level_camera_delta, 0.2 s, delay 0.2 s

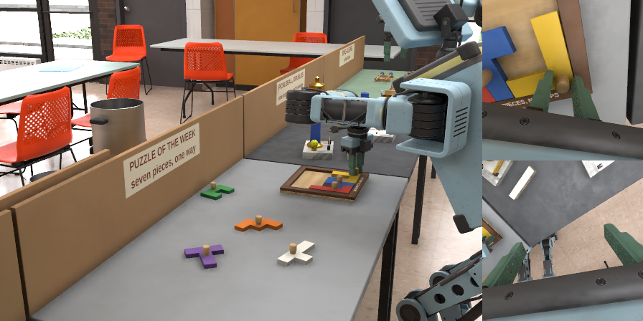R 568 292 2156, 0 100 0, 68 0 73, 110. L 377 623 1823, 0 100 0, 76 0 65, 27. Base. Camera 661, 0 31 95, 100 1 0

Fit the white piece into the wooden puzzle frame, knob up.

R500500500 L494474492500500500511 B500500500
